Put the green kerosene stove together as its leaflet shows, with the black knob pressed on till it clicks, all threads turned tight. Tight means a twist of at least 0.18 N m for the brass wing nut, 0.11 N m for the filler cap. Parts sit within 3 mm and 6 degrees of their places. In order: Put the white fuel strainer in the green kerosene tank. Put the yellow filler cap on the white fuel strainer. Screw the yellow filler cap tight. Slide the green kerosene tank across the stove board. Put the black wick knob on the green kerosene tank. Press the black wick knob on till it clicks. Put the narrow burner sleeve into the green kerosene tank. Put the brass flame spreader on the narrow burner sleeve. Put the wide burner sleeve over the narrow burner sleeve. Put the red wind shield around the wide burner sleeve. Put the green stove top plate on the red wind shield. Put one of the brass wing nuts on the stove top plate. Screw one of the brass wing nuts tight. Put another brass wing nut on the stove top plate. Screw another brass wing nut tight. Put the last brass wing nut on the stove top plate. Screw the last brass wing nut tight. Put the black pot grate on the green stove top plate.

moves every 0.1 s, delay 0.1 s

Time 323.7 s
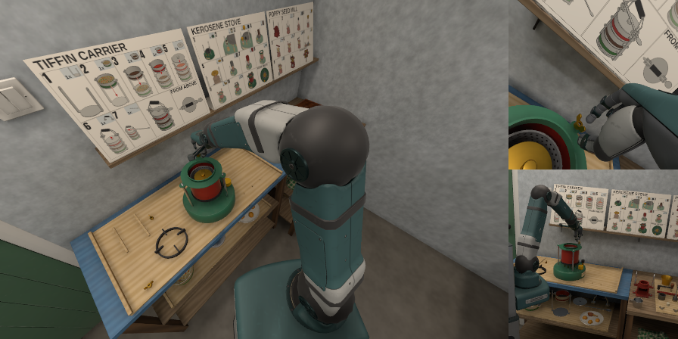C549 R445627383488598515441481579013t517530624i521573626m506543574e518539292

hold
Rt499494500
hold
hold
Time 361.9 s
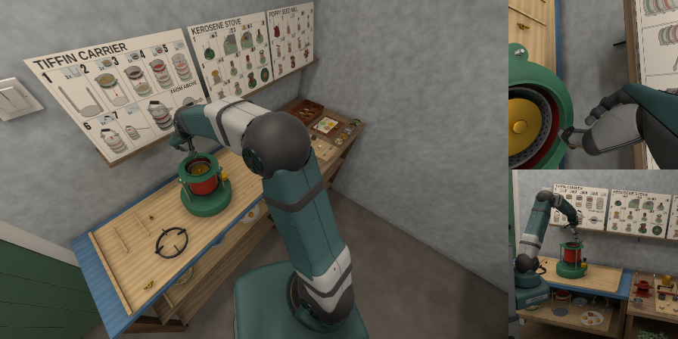C549 R432627390521587545403514518013t547525622i521569625m505538566e506547302

hold
R502499495
R505498490500499500500
R507497488
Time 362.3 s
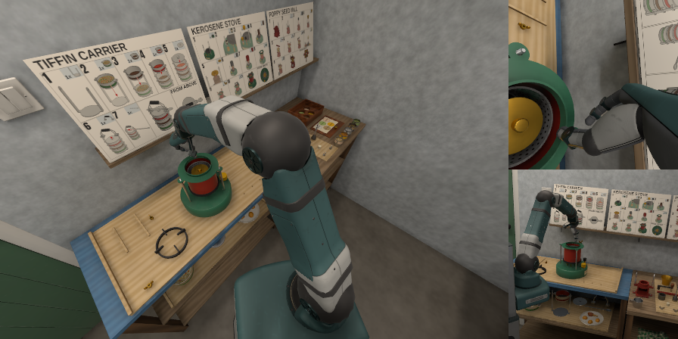C549 R433627388521587545403514518013t547525622i521569625m505538566e507545300

R506497490
hold
hold
hold
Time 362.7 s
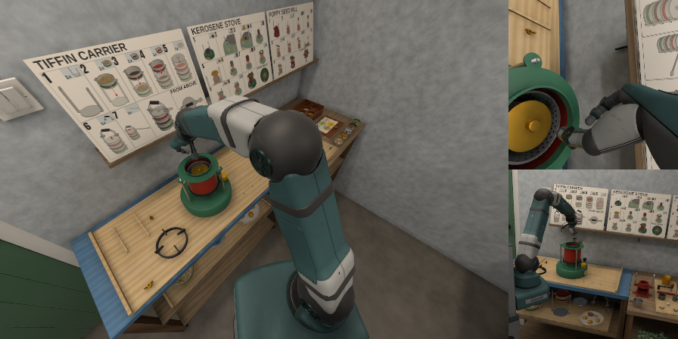C549 R435626385521587546402514517013t547525622i521569625m505538566e508544299

R501500500t485496503i495506500m501506508
Rt471480503i494520500
Rt476470502i495530500
R500500500t484472500i498530498
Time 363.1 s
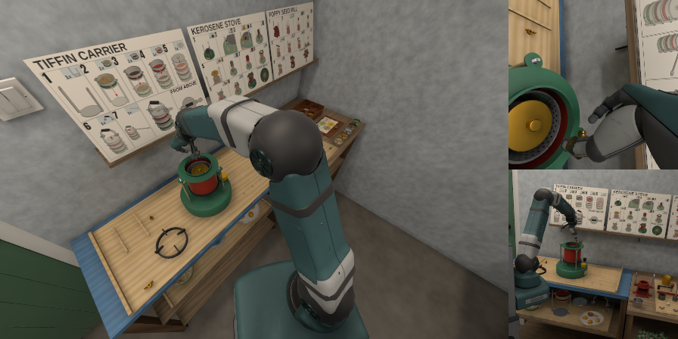C549 R435626385521587545403514517041t524509625i516587626m506543574e508544298

Rt492483499
Rt495491498
Rt497494498
hold
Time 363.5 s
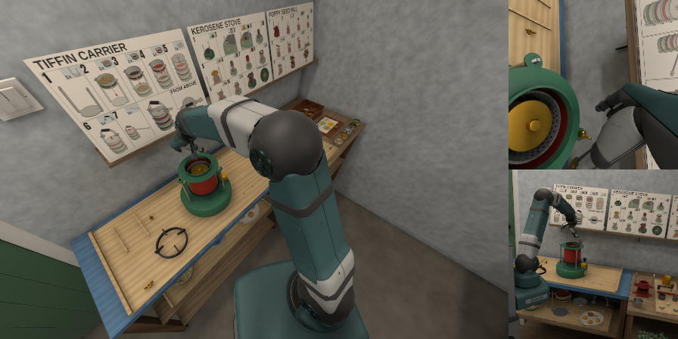C549 R435626385521587545403514517069t516491624i515605624m506544574e508544298

hold
R503500495497505503500t500509501i500496501
R507501489494511506500
R512501483491518510500t500509501i500495501
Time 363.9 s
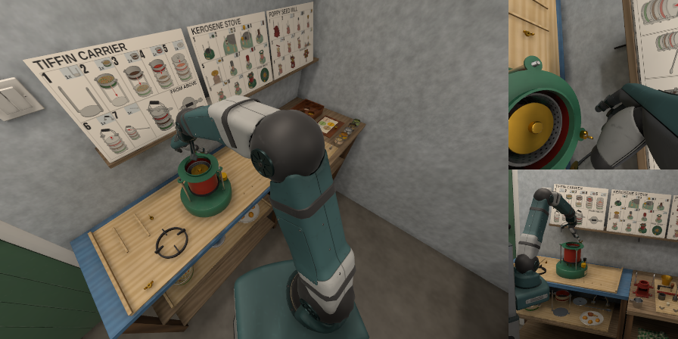C549 R436627383520589540404511524063t516495624i516602625m506544574e510543297

R516503479488522512500t500506500i500493500
R517506478487524513500t499506500i499493500
R515507480488523512500t499506500i499494500
R512506484490518510500t500506500i500494500
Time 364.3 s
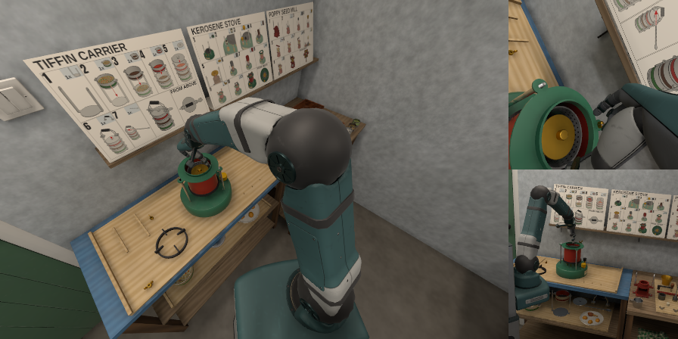C549 R442629373513598518415501553051t515503624i515594625m506544574e515539292

R508504489493512506500t500506500i500494500
R504503494496506503500t500505500i500494500
Rt500505500i500494500
R500500500t500504500i500494500
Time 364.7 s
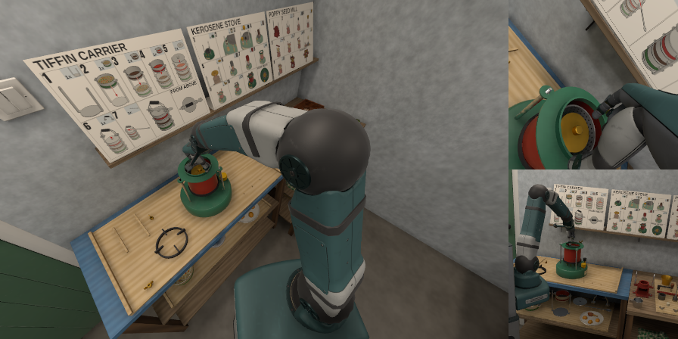C549 R444630370508599510422500563041t515509624i515587625m506544574e517538290

R500499501500500500500t500504500i500494500
Rt500504500i500494500
Ri500495500
Rt500503500i500495500
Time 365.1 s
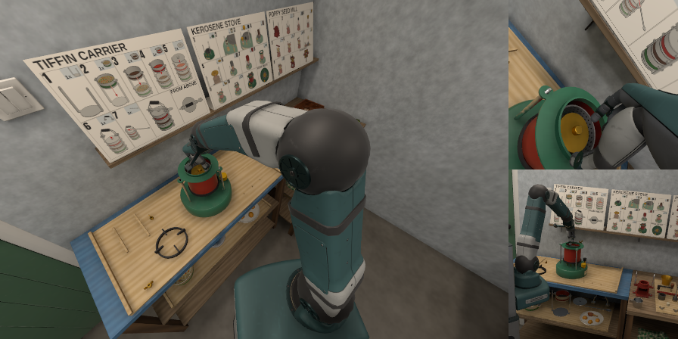C549 R444630370508599510422500563033t515513624i515579625m506544574e517538290

Rt500503500i500495500
R501503499t500504500i500495500
R502510498t500504500i500495500
R503515497t500504500i500496500
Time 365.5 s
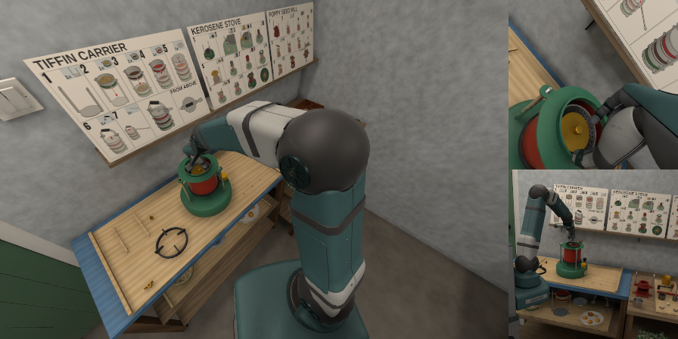C549 R445632370509599510422500563026t515517624i515573625m506544574e517539290

R504513495t500504500i500496500
R506508493t501500500i500496500
R507503492t501499500i500496500
R508503491i500496500
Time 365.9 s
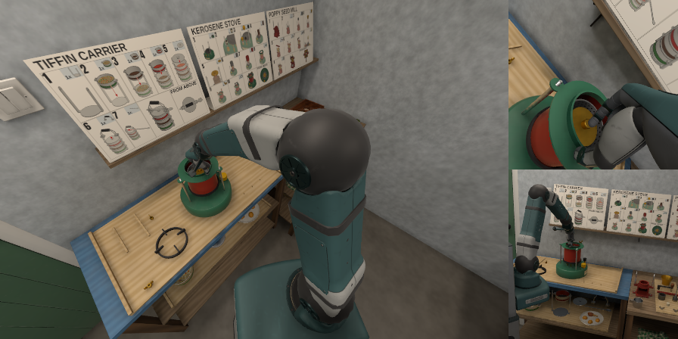C549 R447635367508599511422500563020t514521624i515569625m506544574e518538289

R509503490i500496500
R509503490i500496500
R509503490i500496500
R508500491i500496500
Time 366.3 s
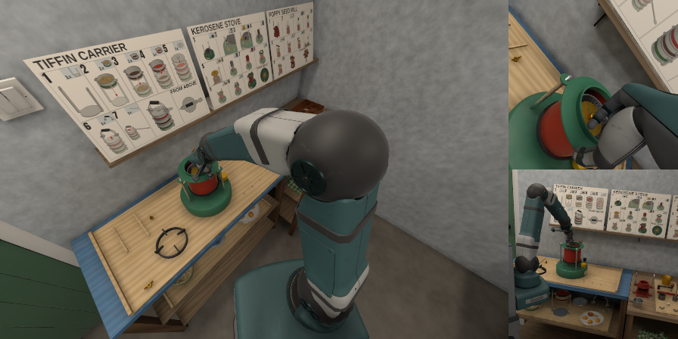C549 R451636363509599510422500563022t515517624i515564625m506544574e520537286

R508500491i500496500
R507499492t500507499i501494498
R506496493t501517497i503482494m500500498
R504492496t502527494i505470489m500500497
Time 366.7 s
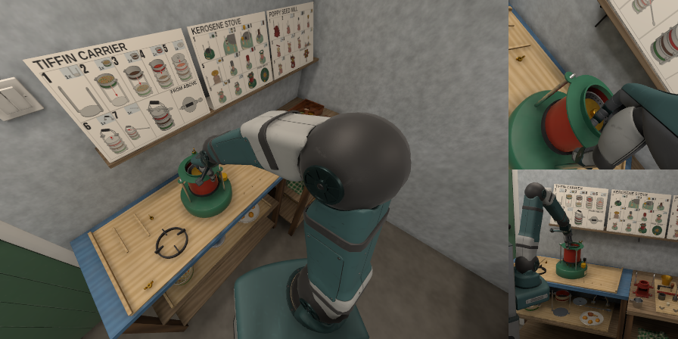C549 R453635360508599511422500563017t515523623i515567626m507544574e523536283

R500487500t502527491i506468486m500500497
R498486502t502518494i505476489m500500497
R498491502t501512496i503485494m500500497
Rt500504499i501493498m500500497
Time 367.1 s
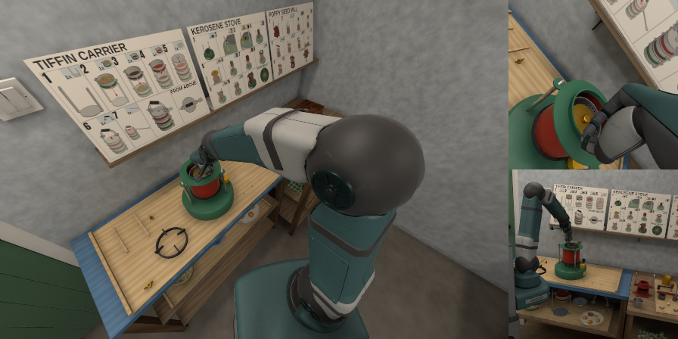C549 R452630361508599511422500563000t516538621i518548621m507544569e524535282

Rt498492504i498510505m500500505
Rt499494503i499509504
Rt499497503i499507504
Rt500502501i500500502
